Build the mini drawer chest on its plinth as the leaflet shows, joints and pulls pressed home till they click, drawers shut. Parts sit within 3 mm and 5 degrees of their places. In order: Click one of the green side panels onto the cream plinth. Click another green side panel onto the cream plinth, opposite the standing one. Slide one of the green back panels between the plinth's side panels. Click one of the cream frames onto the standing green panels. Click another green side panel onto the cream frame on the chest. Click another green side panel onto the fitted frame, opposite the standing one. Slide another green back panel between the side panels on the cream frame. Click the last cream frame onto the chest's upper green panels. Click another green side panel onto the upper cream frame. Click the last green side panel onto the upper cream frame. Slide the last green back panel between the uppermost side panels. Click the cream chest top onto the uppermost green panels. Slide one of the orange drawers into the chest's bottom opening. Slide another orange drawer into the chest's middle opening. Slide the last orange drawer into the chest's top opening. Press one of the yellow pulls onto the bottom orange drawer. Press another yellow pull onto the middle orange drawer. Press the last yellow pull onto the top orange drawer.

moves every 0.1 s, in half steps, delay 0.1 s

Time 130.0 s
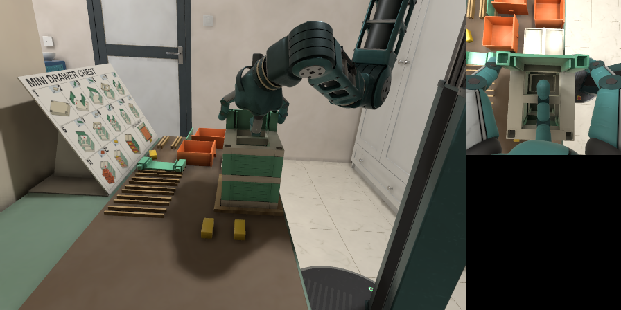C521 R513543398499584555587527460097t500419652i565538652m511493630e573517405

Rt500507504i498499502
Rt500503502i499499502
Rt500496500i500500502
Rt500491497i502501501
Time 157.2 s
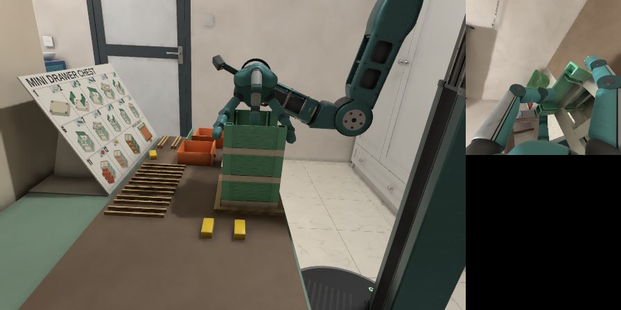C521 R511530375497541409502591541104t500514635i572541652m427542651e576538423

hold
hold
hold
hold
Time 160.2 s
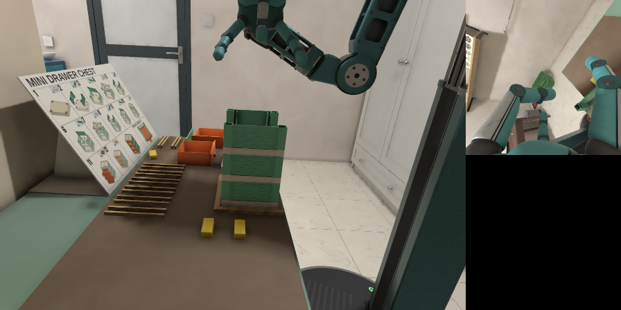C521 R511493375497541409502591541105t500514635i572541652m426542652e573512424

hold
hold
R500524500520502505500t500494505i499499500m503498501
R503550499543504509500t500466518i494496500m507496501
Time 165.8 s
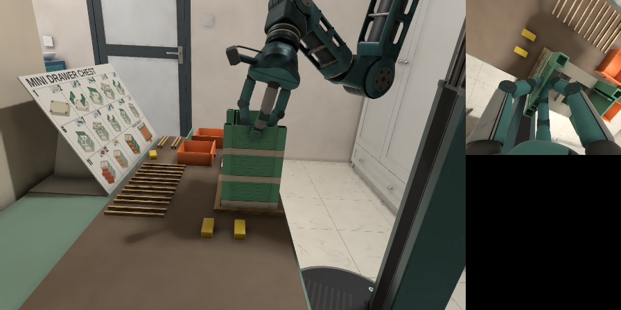C521 R512537377477597497501504600000t500489651i505503651m495503651e579513417

R499502502
R499496502
R499490502
R500490500
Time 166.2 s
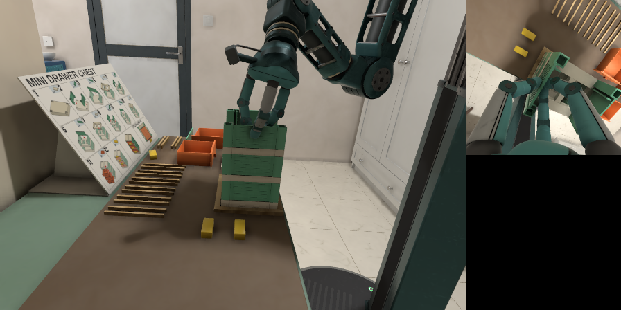C521 R512536377478598497501503600000t500489651i505503651m495503651e578513417

hold
hold
hold
R500502500
R500506500
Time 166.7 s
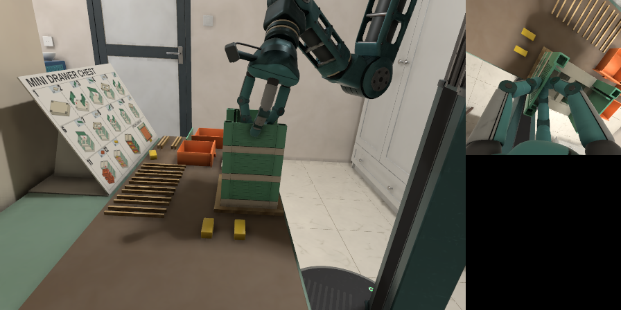C521 R512536377478598497501503600000t500489651i505503651m495503651e578513417

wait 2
R502502501
hold
Rt500519489i477487482m523487482
Rt500507497i492495495m508495495
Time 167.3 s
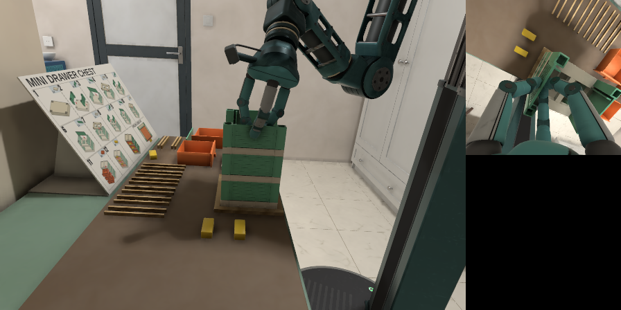C521 R512536377478597497501503600000t500488652i505503651m495503651e578513417

Rt500499500i501500500m499500500
Rt500499500
Rt500499499i501501499m499501499
Rt500499499i501501499m499501499
Rt500495499i506503500m494503500
Rt500493500i509505501m492505501
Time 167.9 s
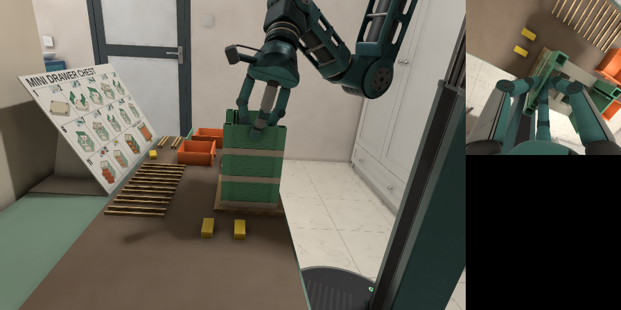C521 R512536377478598497501503600006t500484652i508504651m492505651e578513417

Rt500493501m492504501
Rt500498501
R500496500t500502500
R499476502t500503500i501501500
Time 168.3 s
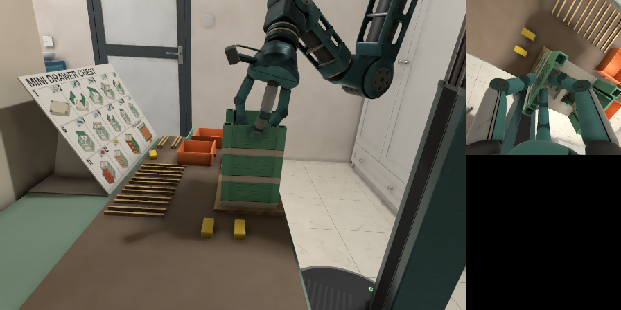C521 R512537377478598497501503600023t500477652i516509652m484509652e578513417

R494456506501504498500
R471454530502518492500
R446466561504534484500
R426482584506540478500
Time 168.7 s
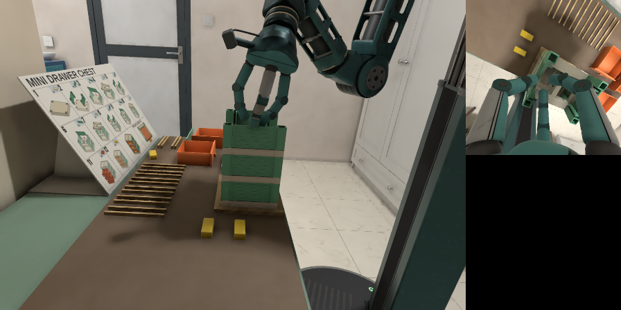C521 R511531378479598498504503600022t500480652i517510652m483510652e573512416

R418494596507540476500
R413502600508534477500
R415504601506524478500
R420506604503518479500
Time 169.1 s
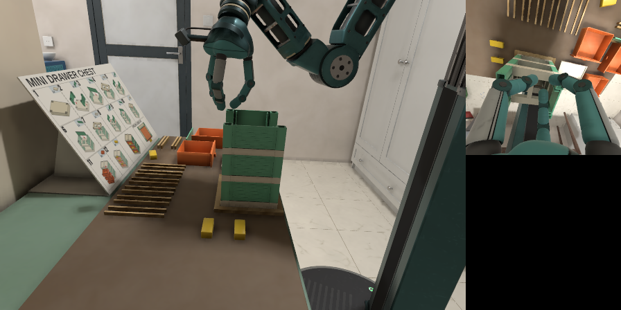C521 R494528400498600506534495594022t500480652i517510652m483510652e555507418

R424508609498514480500
R430508614488510481500
R437506618478510485500
R447504621473512491500
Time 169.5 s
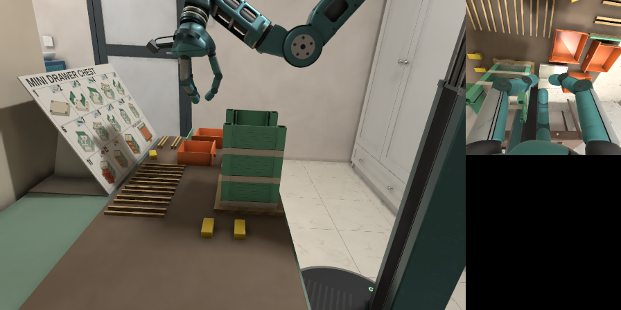C521 R479529423514599502542492590022t500480652i517510652m483510652e538497429

R454504624468512500500
R462506623468512512500
R466510616474510522500
R474510593482508524500
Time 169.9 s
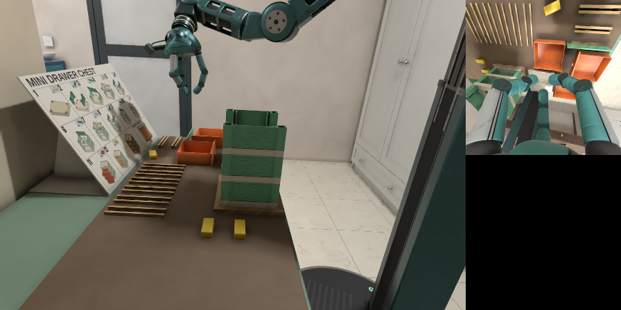C521 R469530448515597479550511586022t500480652i517510652m483510652e529484448

R482508568488508521500
R492506534
R498502511500502504500
hold
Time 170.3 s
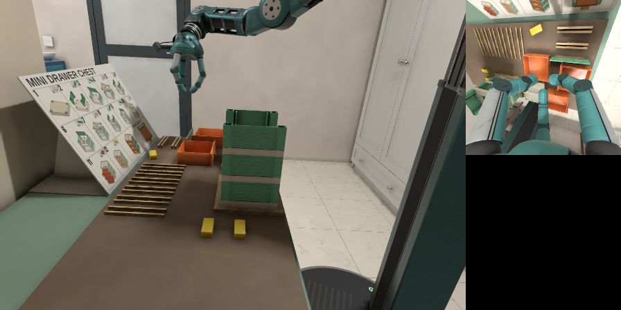C521 R465532463500595469552527581022t500480652i517510652m483510652e529476460

hold
R500502500
R500508500e498508499
R500520500e500520500
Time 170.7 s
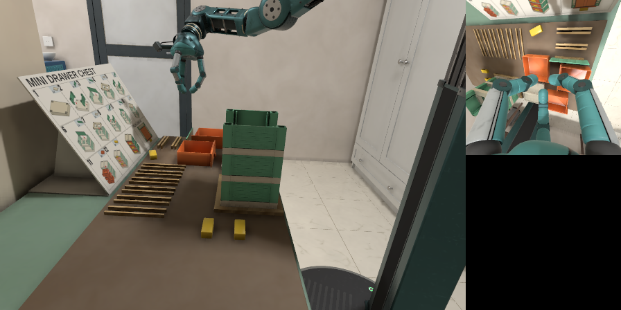C521 R465532463499595469552527581022t500480652i517510652m483510652e529477460

R500534500e500534500
R500548500e500540500
R500554500e497540501
R500548500e498540499
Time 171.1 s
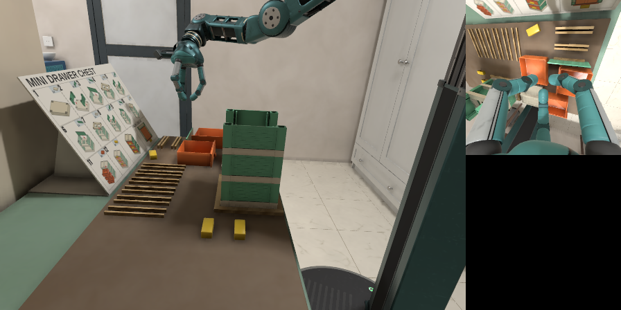C521 R465539463499595469552527581022t500480652i517510652m483510652e529483460

R500540500e500540500
R500536500e500540500
R500538500e500540500
R500540500e500540500
